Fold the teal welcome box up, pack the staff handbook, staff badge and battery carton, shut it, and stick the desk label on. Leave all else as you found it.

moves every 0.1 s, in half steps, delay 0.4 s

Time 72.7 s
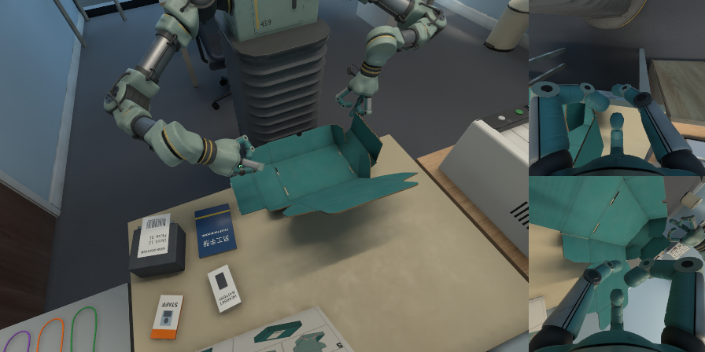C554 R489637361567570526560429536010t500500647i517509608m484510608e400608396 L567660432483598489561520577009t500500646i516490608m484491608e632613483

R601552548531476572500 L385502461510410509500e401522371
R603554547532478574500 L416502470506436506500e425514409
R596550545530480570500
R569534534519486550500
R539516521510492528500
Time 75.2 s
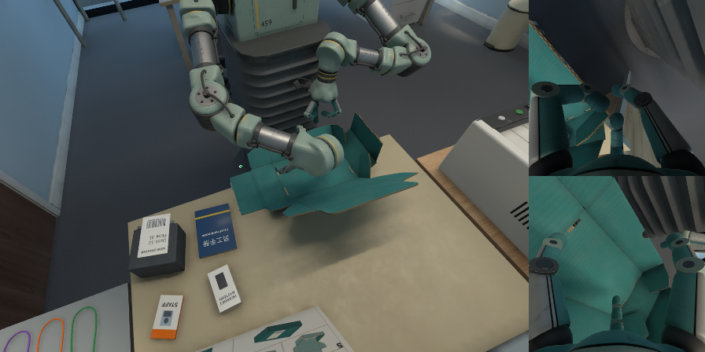C554 R520654380493575565582467547142t500418646i570540647m429541647e463598376 L537661426487598484476512596009t500500646i516490608m484491608e610621450

R499532503
R497524503
hold
R508522504
R525522504
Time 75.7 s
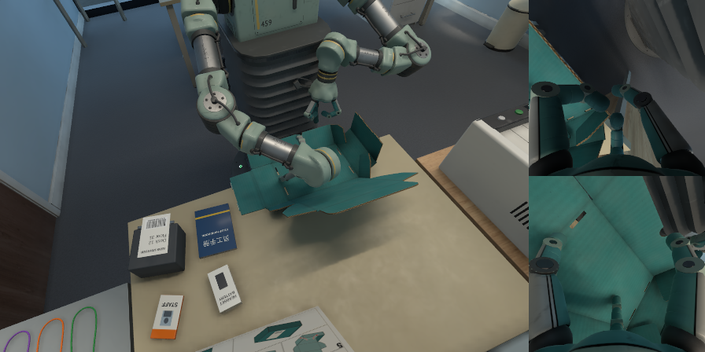C554 R520664380493575566582467547142t500418646i570540647m429541647e465603378 L537661426487598484476512596009t500500646i516490608m484491608e610621450

R540520505503494497500m497497499
R551520508m494498499
R547518507m491498498
R532518508503492497500t500505503m488499497
Rt500507504m485500496
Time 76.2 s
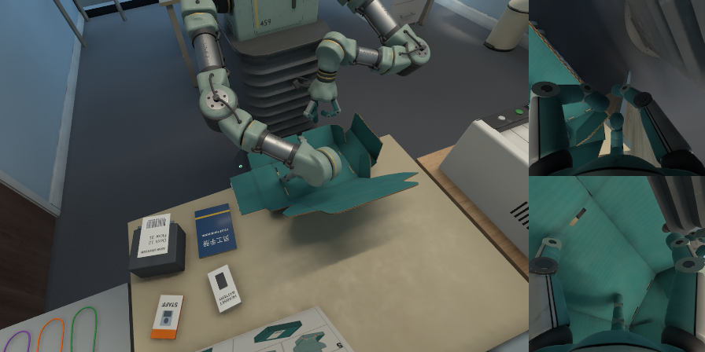C554 R522665380494576564583469546142t500416646i570540647m435543648e467603378 L537661427487598484476512596009t500500646i516490608m484491608e610621450

Rt500509504m483501494
Rt500510504m481501494
Rt500511504m480501493
Rt500512504m480500493
Rt500513504m480500492
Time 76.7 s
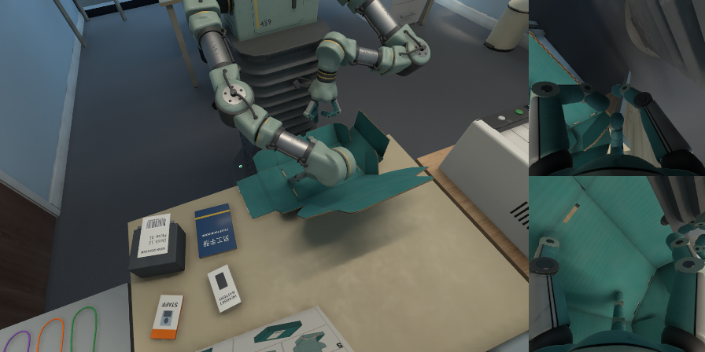C554 R528665379492577564583469547142t500412645i570540647m439541650e477602380 L537661427487598484476512596009t500500646i516490608m484491608e610621450

Rt500513504m479499492
Rt500514505m478499492 L497498497498498501500
Rt500515505m478499492 L484502484498492501500
Rt500515505m478498491 L473506469496488501500
Rt500515504 L470508455492488503500
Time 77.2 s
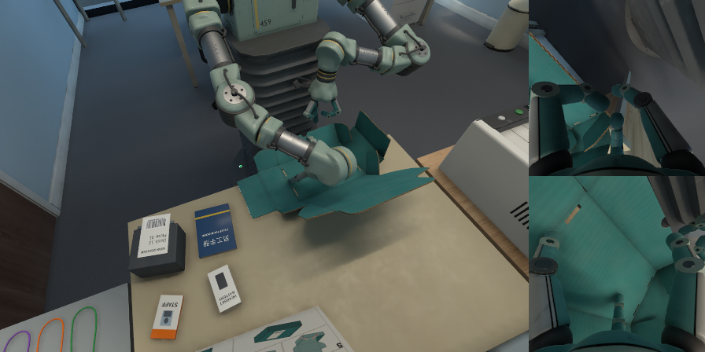C554 R528665380491577564582469548142t500414645i570540647m435544648e477602380 L537661427487598484476512596009t500500646i516490608m484491608e610621450

Rt500515505m481495492 L479508444488492502500
Rt500515505m482494493 L496500440488496502500
Rm483493493 L512490437485502501500e498508507
Rt500516505m483492494 L523474437482510502500
R501520510504500499500m484491494 L526468440480520503500
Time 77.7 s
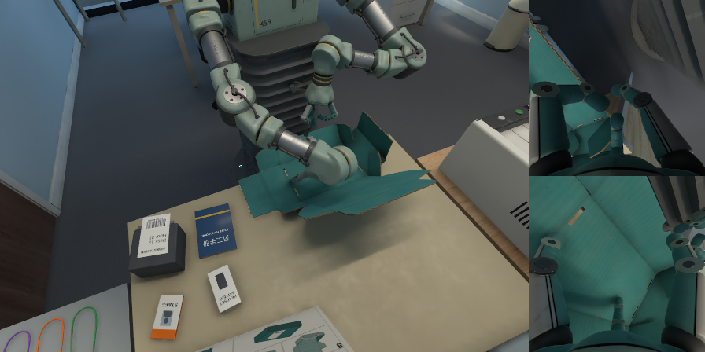C554 R528665379491577563581469549142t500416646i570540647m429546646e477601380 L533662422488597481471515595009t500500646i516490608m484491608e607622447

R498522513495500498500m485489495 L528468440476526504500
R496526518484500495500m487489495 L527476442475526502500
R494528521475502494500m488488496 L521486457481518500500
R494530521471502495500m490487497 L512492475t500497499
R493530522468502494500t500515504m493487499e448538503
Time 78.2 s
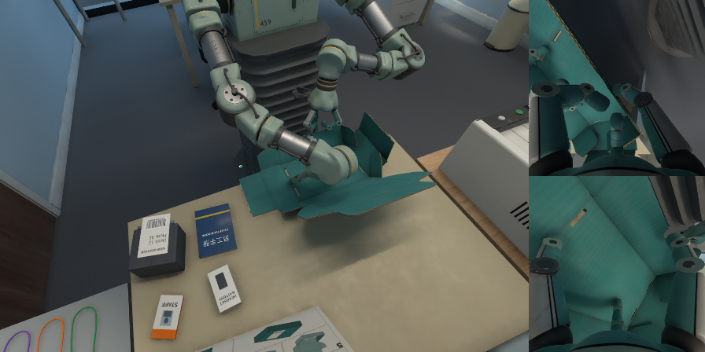C554 R528665380491577563581469550142t500417646i570540647m425546644e477601380 L535659410485595472476524594010t500501647i516490608m484491608e607623448

R492530520468504494500m496488500 Lt500495498
R492532520468504494500m498488502 Lt500495498
R493530517473504495500i498499501m501487503 L503500508500504500500t500495497
R494526515484504495500m504488504 L511502545503518497500
Rt500513504i497499502m507489505 L527504584504540492500t500496497e544498555
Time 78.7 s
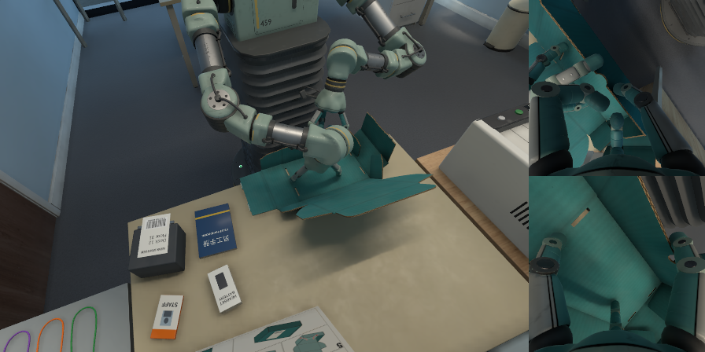C554 R528666382493589545579478557142t500418646i573542646m419542641e468603379 L538657403481592464485533593011t500502648i516490608m484491608e609624452

R494520508i496498503m510491506 L544506612501570489500t500498499
Ri493497503m511493506 L561508617496592489500t500501501
Rt500512504i491496504m513494506 L573508602489602491500t500503502
Ri490495505m515494507 L578506587482600496500
Rt500511504i490496505m516495507 L589506569475590502500
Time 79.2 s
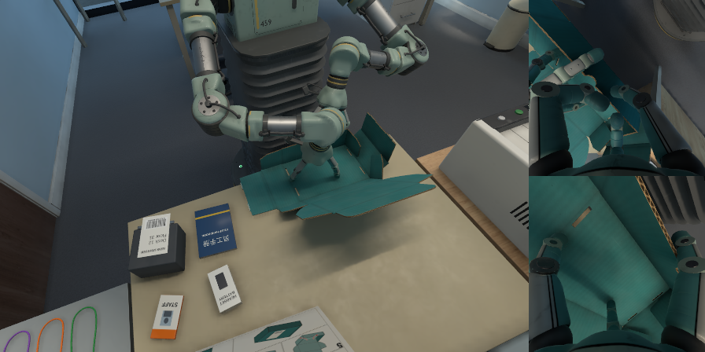C554 R528668383495596528579487560142t500420647i576543644m416535642e462606379 L541657410479592468496532595011t500497645i516490608m484491608e612624455

Ri490496505m517495507 L604506556470574506500
Ri489495505m517496507 L616508543468560511500e561420680
Ri489495505m517497506 L625506531465546514500
Rt500510503i488495504m517497505 L624506510465538516500
Rm517498505 L614504468467534520500
